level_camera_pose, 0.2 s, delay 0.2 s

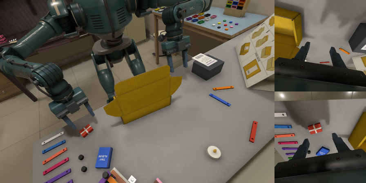R -273 411 273, 9 99 -12, 74 1 67, 69. L 136 371 485, 13 93 -34, 93 0 37, 60. Base. Camera 1198, -10 72 69, 99 14 0
R432603318509599488574501567069 L534593371513593466593500537060 B500500500

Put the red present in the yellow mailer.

R428609316509599490571501570069 L535593372513593467593500538060
